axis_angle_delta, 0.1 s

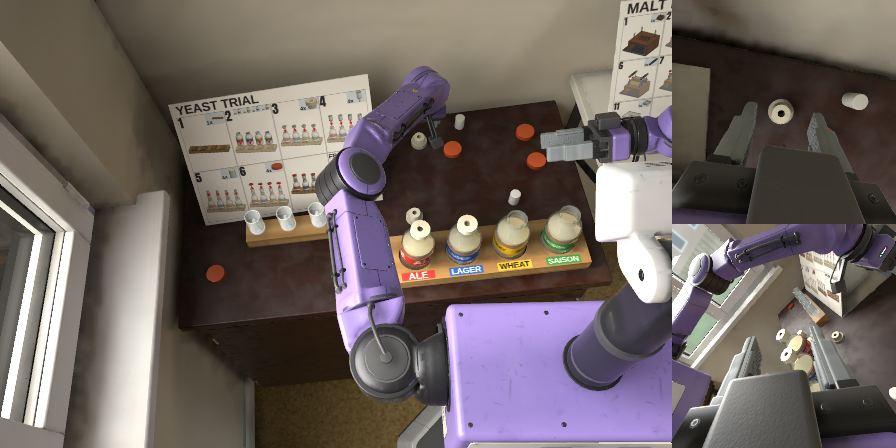R 491 -58 275, -1 99 -13, 82 -7 -57, 56. L 708 164 81, 34 3 -94, 9 -100 0, 58. Base. Camera -134 226 1193, 46 10 -88, 1 -99 -11

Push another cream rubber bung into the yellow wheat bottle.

right position: 0.0 2.6 0.3; rotation: 1.00 0.00 -0.07 7.1
left position: 0.0 0.0 0.0; rotation: -0.65 -0.69 0.31 0.1
